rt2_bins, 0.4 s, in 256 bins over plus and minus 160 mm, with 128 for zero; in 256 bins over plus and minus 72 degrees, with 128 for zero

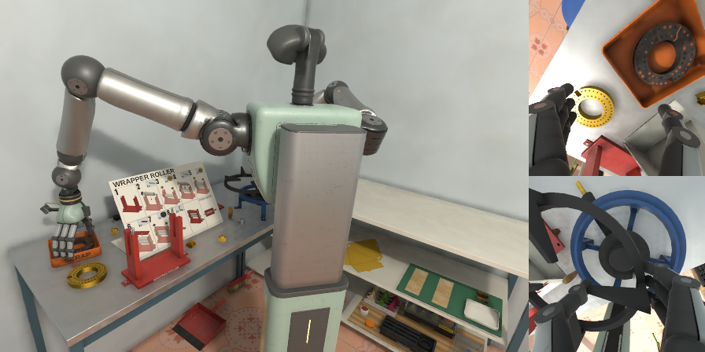R 559 -25 164, -2 16 -99, 14 -98 -16, 73, tips 0 -45 145, 23 41 147, 0 46 147, -23 42 147. L 200 692 91, 0 0 -100, 96 -27 0, 123, tips 0 71 145, 23 -69 147, 0 -69 147, -23 -69 147. Base. Camera -759 310 655, 92 -23 -33, -23 -97 6

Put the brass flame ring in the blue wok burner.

0 128 128 128 128 128 128 137 128 128 128 128 128 128 128 128 128 128 128 128 75 102 127 128 128 133 7 128 128 128 128 128 128 128 128 128 128 128 128 128 128 128
